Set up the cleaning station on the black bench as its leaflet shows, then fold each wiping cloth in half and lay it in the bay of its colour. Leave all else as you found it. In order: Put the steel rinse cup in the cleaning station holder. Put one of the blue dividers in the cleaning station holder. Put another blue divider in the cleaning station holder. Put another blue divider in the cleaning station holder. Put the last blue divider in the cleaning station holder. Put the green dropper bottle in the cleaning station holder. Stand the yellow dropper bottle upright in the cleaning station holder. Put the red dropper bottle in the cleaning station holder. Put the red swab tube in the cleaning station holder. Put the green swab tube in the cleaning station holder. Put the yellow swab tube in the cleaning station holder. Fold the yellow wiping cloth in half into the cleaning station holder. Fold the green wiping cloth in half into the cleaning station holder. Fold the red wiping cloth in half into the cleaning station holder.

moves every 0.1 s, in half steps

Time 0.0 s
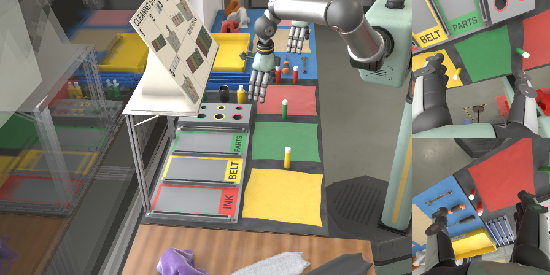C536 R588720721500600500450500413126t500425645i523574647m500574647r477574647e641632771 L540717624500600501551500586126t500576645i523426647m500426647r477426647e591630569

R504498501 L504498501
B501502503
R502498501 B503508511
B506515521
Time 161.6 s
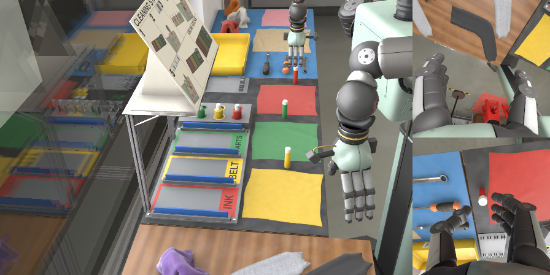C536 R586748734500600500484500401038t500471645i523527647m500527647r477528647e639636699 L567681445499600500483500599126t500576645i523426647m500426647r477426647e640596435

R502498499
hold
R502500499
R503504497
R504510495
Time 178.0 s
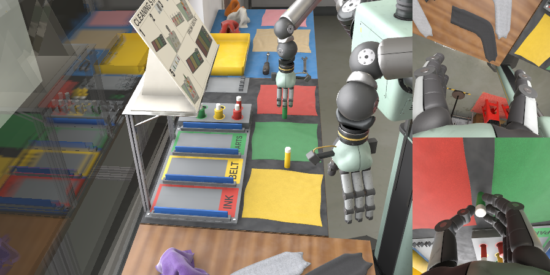C536 R565757661500600500485500401018t500480645i523510647m500516647r477510647e610645704 L567681445499600500483500599126t500576645i523426647m500426647r477426647e640595435

Ri500495500r500495500
Ri500495500r500495500
Rt500504499i500499499m500497499r500499499
Rt500508497i500498498m500495498r500498498
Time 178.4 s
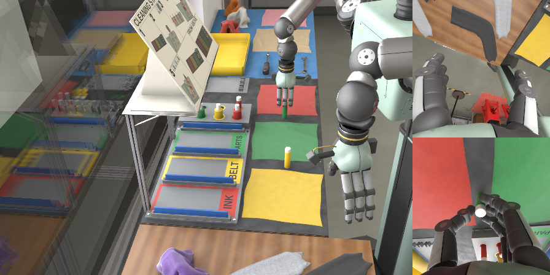C536 R565757661500600500485500401017t500481645i523506646m500516647r477506646e610645704 L567681445499600500483500599126t500576645i523426647m500426647r477426647e640595435

Rt500511496i500498498m500493498r500498498
hold
Ri500498499m500491497r500498499
hold
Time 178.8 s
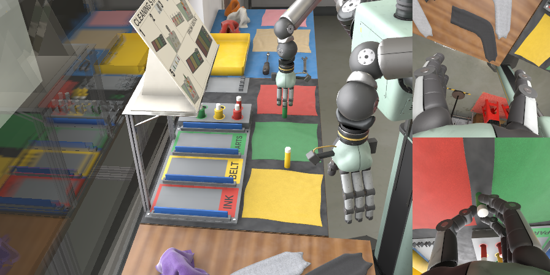C536 R565757661500600500485500401015t500484644i523503644m500517647r477503644e610645704 L567681445499600500483500599126t500576645i523426647m500426647r477426647e640595435

Rt500506498m500489496
hold
hold
R502486501
R502470501
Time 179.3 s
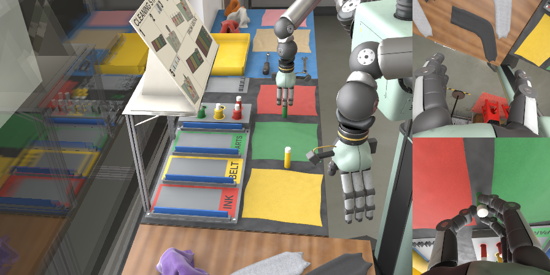C536 R565756661500600500485500401015t500484644i523503644m500517647r477503644e610645704 L566681445499600500483500599126t500576645i523426647m500426647r477426647e640595435

R499458502
R496452505
R483454514498500499500
R468464524496500499500
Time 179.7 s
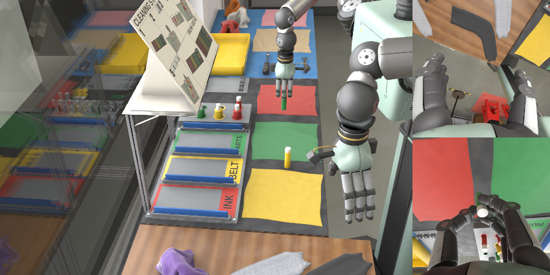C536 R563746663500600500485500401015t500484644i523503644m500517647r477503644e614642703 L567681445499600500483500599126t500576645i523426647m500426647r477426647e640595435

R449474537494500500500
R435482547494500500500
R428486551494500500500
R426488550493500502500
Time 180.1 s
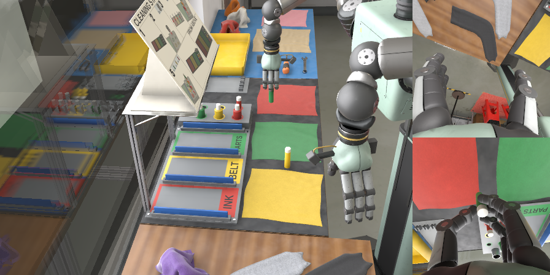C536 R550742672500600495485495401015t500484644i523503644m500517647r477503644e611643703 L566681445499600500483500599126t500576645i523426647m500426647r477426647e640595435

R424490550493500502500
R424490544495500503500
R420492534498500501500
R417494525
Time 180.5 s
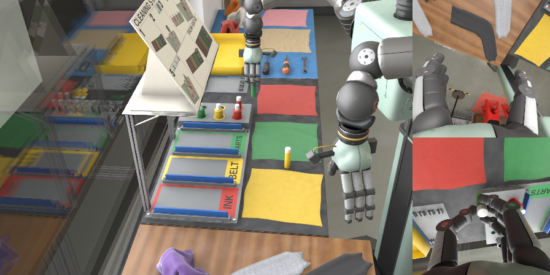C536 R532740682499600490485490402015t500484644i523503644m500517647r477503644e601649703 L567681445499600500483500599126t500576645i523426647m500426647r477426647e640595435

R413498517500500500500
R412498513
R417500510e420524473
R426498509e425502471
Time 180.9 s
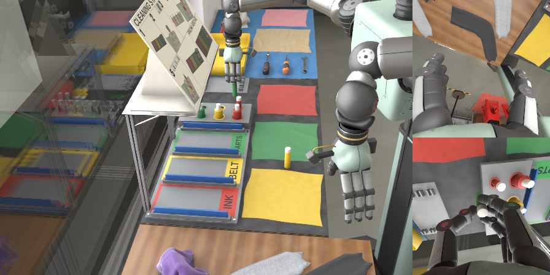C536 R513741686500599490485490402015t500484644i523503644m500517647r477503644e583657698 L566681445499600500483500599126t500576645i523426647m500426647r477426647e640595435

R424494508e425496464
R420498501e420492454
R420500488e418486448
R420500473e418484441
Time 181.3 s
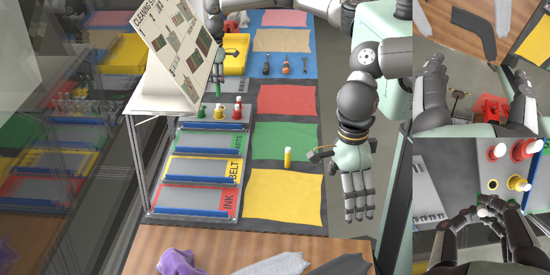C536 R495741686500599490485490402015t500484644i523503644m500517647r477503644e566655688 L567681445499600500483500599126t500576645i523426647m500426647r477426647e641595435

R434506463m500488495e430488443
R449514461e443490449
R466518469e460496460
R481516480e478504476 Le496502501
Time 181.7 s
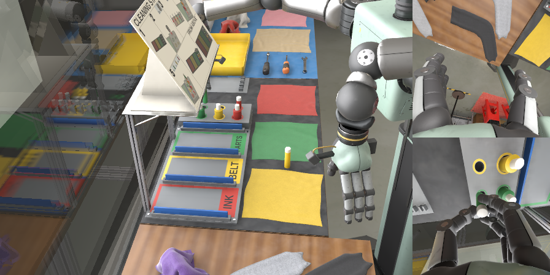C536 R482744679500600490485491402014t500484644i523503644m500516647r477503644e553653678 L566682445499600500483500599126t500576645i523426647m500426647r477426647e641596435

R494508492
R501504498
R502502499499500502500
hold
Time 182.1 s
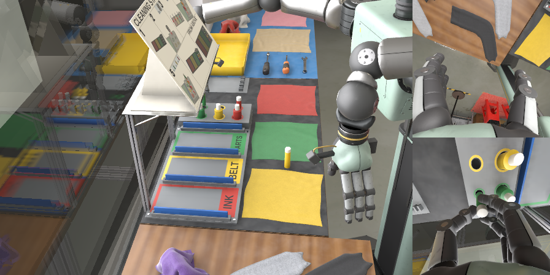C536 R481745678499600490485490402015t500484644i523503644m500516647r477503644e552653677 L567681445499600500483500599126t500576645i523426647m500426647r477426647e641595435

hold
R504500499
R507504498504500501500t500506499
R507506496
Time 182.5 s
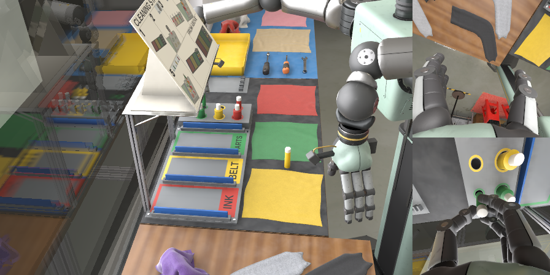C536 R482746677498600491485491401015t500484644i523503644m500516647r477503644e553653678 L566681445499600500483500599126t500576645i523426647m500426647r477426647e641595435

R505504497
R502506499
R502508499
R502510499
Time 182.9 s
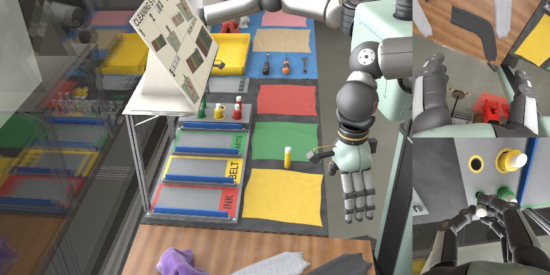C536 R482748677498600492485492401015t500483645i523503644m500516647r477503644e553654678 L566681445499600500483500599126t500576645i523426647m500426647r477426647e641595435

R502508501
R502498499
R504496499
hold
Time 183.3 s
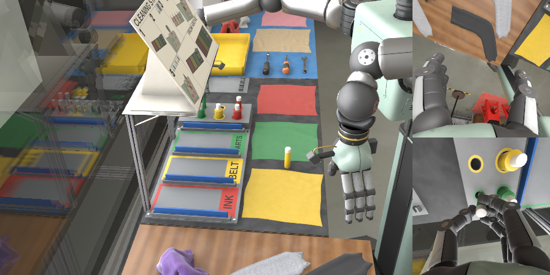C536 R482748677498600492485492401015t500483645i523503644m500516646r477503644e553654678 L567681445499600500483500599126t500576645i523426647m500426647r477426647e641595435

Rt500508497i500499500r500499500
R502498499
hold
hold
R502494501
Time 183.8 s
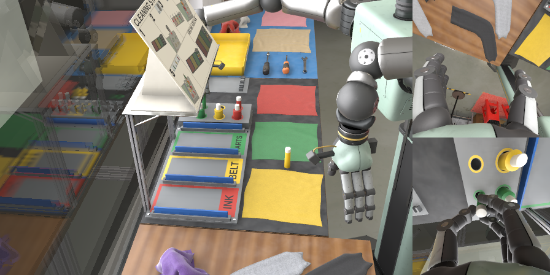C536 R482748677498600492485492401015t500483645i523502644m500516646r477502644e553654678 L567681445499600500483500599126t500576645i523426647m500426647r477426647e641595435

R502490501502500499500
R502488499507500498500
R501490498509500499500
R499494498511500497500
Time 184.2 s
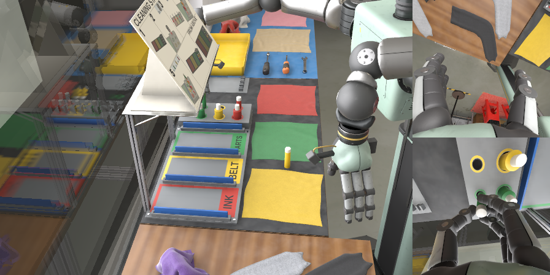C536 R482746677499600496485496401015t500483645i523502644m500516646r477502644e552653677 L566681445499600500483500599126t500576645i523426647m500426647r477426647e641595435

R499498498511500497500
hold
hold
hold
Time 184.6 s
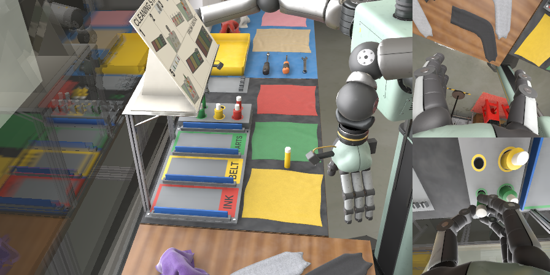C536 R481746677501600501485501401015t500483645i523502644m500516646r477502644e550653675 L566681445499600500483500599126t500576645i523426647m500426647r477426647e641595435

hold
hold
hold
R502502501
R504504501
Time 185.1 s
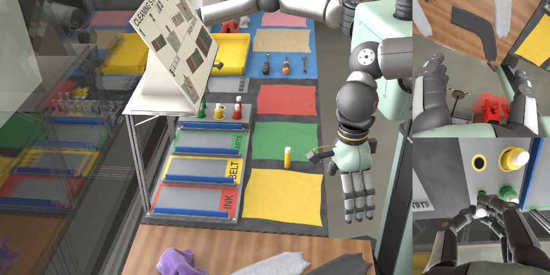C536 R481746677501600501485501401015t500483645i523502644m500516646r477502644e550653675 L566681445499600500483500599126t500576645i523426647m500426647r477426647e641595435

R504504499
R502504499
R502508499
R502510499
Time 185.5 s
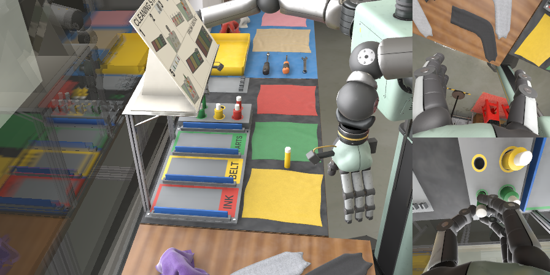C536 R481748677501600501485501401015t500483645i523502644m500516646r477502644e550654675 L567681445499600500483500599126t500576645i523426647m500426647r477426647e641595435

R502510501
R502508501
R502508499
R502510499
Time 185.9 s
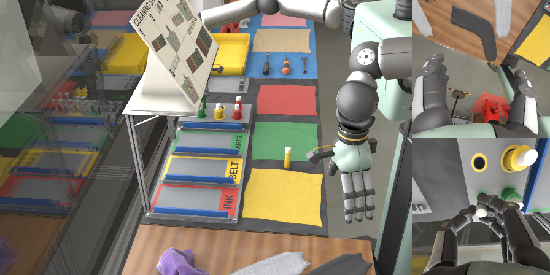C536 R481751677501600501485501401015t500483645i523502644m500516646r477502644e550655675 L566681445499600500483500599126t500576645i523426647m500426647r477426647e641595435

R502510499
R502508499
R502508499
R502508501
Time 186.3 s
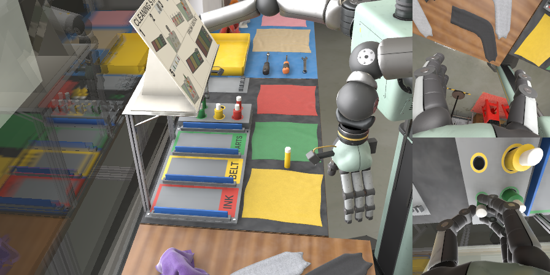C536 R481753677501600501485501401015t500483645i523502644m500516646r477502644e550657674 L566681445499600500483500599126t500576645i523426647m500426647r477426647e641595435

R502508501
R502508499
R502508499
R502506499
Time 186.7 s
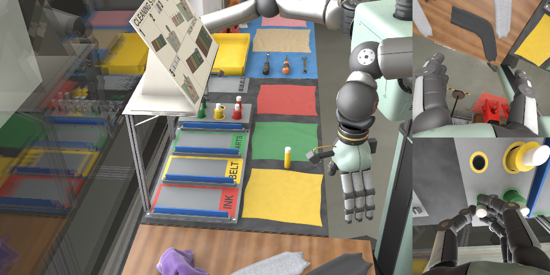C536 R481755677501600501485501401015t500483645i523502644m500516646r477502644e549658674 L566681445499600500483500599126t500576645i523426647m500426647r477426647e641595435

R502498499
hold
hold
hold
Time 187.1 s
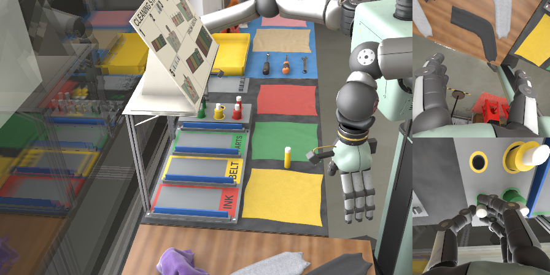C536 R481755677501600501485501401015t500484645i523502644m500516646r477502644e549658673 L566681445499600500483500599126t500576645i523426647m500426647r477426647e641595435

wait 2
Rm500490497
R504498501t500504499m500495499
Rt500499500m500499500
Ri500501500m500500499r500501500
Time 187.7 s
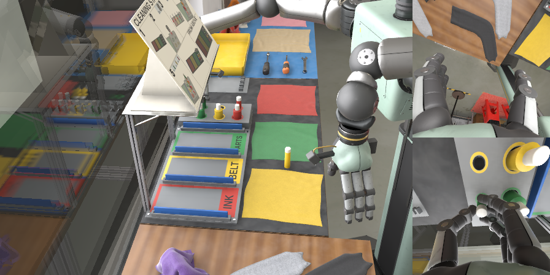C536 R481755677501600501485501401017t500483645i523502644m500517647r477502644e549658674 L567681445499600500483500599126t500576645i523426647m500426647r477426647e641595435

Rt500499500m500500499
Rt500499500i500502500m500501500r500502500
Rt500498500i500503500m500502500r500503500
Rt500494500i500507501m500506500r500507501
Rt500492500i500515502m500509500r500515502
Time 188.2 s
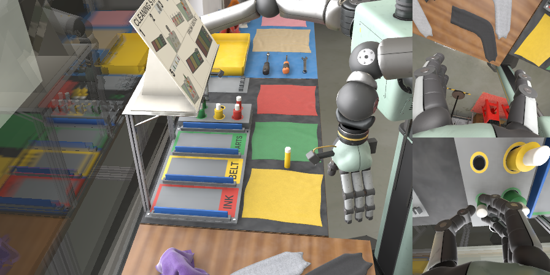C536 R481755677501600501485501401025t500479645i523507645m500521646r477507645e549658674 L566681445499600500483500599126t500576645i523426647m500426647r477426647e641595435

R502498499t500490500i500519502m500510500r500519502
Rt500493500i500515501m500506500r500515501
Rt500497500i500509501m500502500r500509501
Rt500500499m500499500
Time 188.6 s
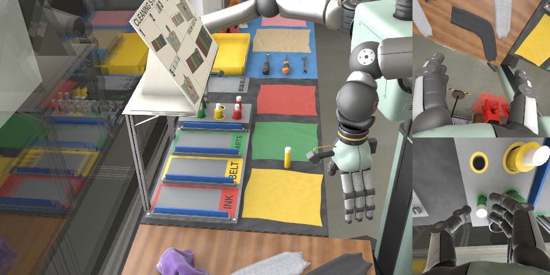C536 R481755677501600501485501401039t500472645i523525647m500528647r477525647e549658674 L566681445499600500483500599126t500576645i523426647m500426647r477426647e641595435

Rt500501500i500502500m500498500r500502500
Rm500498500
Ri500501500
R502496499
hold
R502494499
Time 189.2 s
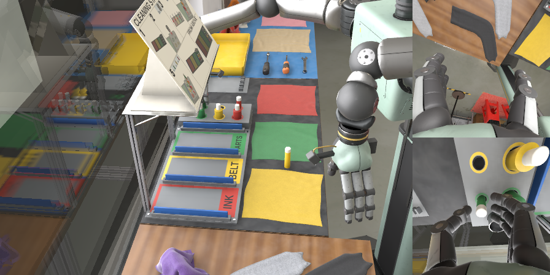C536 R481755677501600501485501401036t500472645i523526647m500526646r477526646e549657674 L566681445499600500483500599126t500576645i523426647m500426647r477426647e641595435

R504484501
R503468503
R503456503e499474502
R506452502e501464502
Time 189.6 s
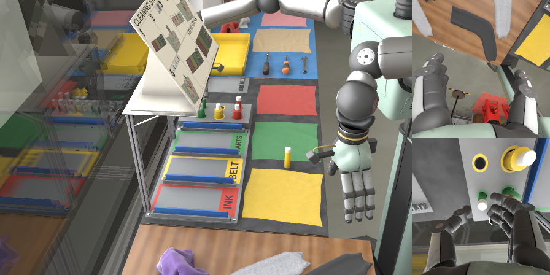C536 R481748678500600501485501401036t500472645i523526647m500526646r477526646e550654675 L566681445499600500483500599126t500576645i523426647m500426647r477426647e641595435

R506464500e499474502
R504482499e497492497 Le497506503
hold
hold
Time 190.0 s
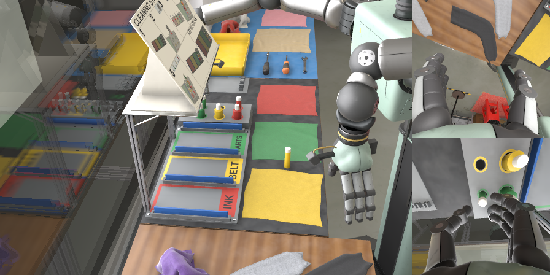C536 R482745678501600501485501401036t500472645i523526647m500526646r477526646e551651676 L566681445499600500483500599126t500576645i523426647m500426647r477426647e641596435

hold
hold
hold
R504498499
hold
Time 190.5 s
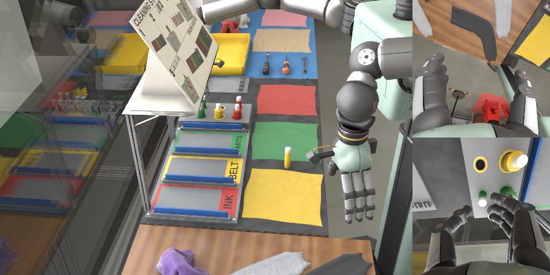C536 R482745678501600501485501401036t500472645i523526647m500526646r477526646e551651676 L566681445499600500483500599126t500576645i523426647m500426647r477426647e641595435

hold
R506498500
R523494499
R545488497e536488534
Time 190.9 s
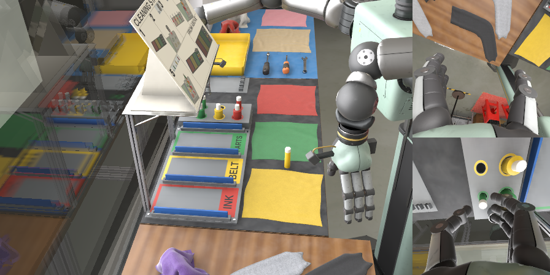C536 R485744677501600501485501401036t500472645i523526647m500526646r477526646e553650678 L566681445499600500483500599126t500576645i523426647m500426647r477426647e641595435

R570484496e556484551
R590482492500502500500e574490560
R595486485e573500554
R594492479e571506547
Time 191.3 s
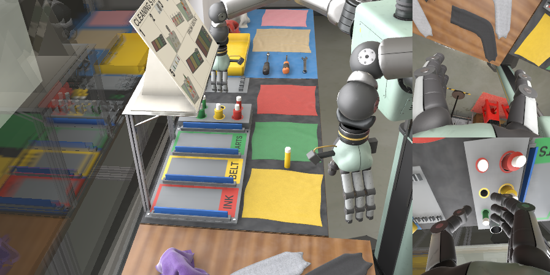C536 R504741675500600501484501401036t500472645i523526647m500526646r477526646e569648690 L567681445499600500483500599126t500576645i523426647m500426647r477426647e641596435

R590494471
R588496464
R579498453
R568500443
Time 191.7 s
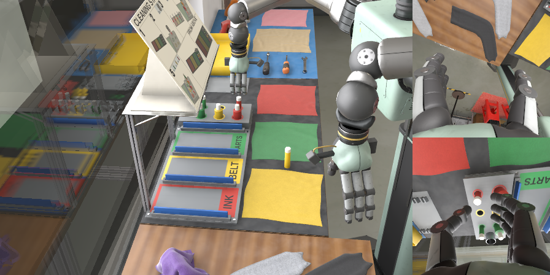C536 R522741665500600501484501401036t500472645i523526647m500526646r477526646e582651697 L567681445499600500483500599126t500576645i523426647m500426647r477426647e640595435

R557502432
R545502422
R541502414
R539504414
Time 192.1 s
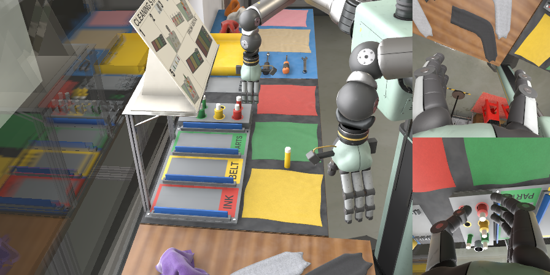C536 R531742648500600501484501401036t500472645i523526647m500526646r477526646e581651697 L566681445499600500483500599126t500576645i523426647m500426647r477426647e640595435

R540504412e458488481
R540502410e448486473
R537502413e442490465
R540504412e436492462
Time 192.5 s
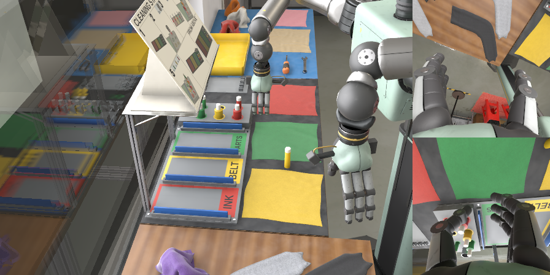C536 R539743629500600501484501401036t500472645i523526647m500526646r477526646e570649691 L567682445499600500483500599126t500576645i523426647m500426647r477426647e640595435

R538504411e431492454
R538506411e425490439
R538508411e420480425
R536508411e420480413
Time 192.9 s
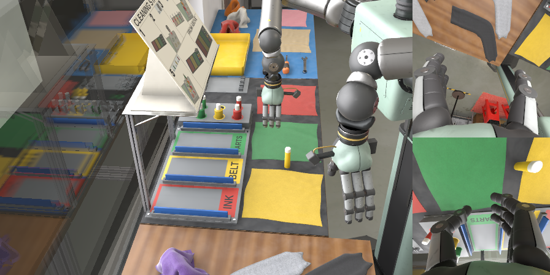C536 R547744609500600501484501401036t500472645i523526647m500526646r477526646e553646678 L566682445499600500483500599126t500576645i523426647m500426647r477426647e640595435

R535508413e426494406
R537508413e433504404
R537508413e440510396
R535508414e448508392
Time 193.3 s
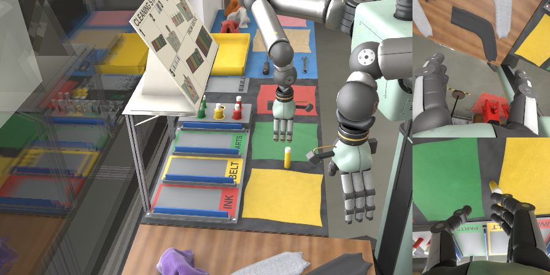C536 R555746589500600501484501401036t500472645i523526647m500526646r477526646e537646655 L567681444499600500483500599126t500576645i523426647m500426647r477426647e641595435

R527508433
R520504456
R512502481
hold
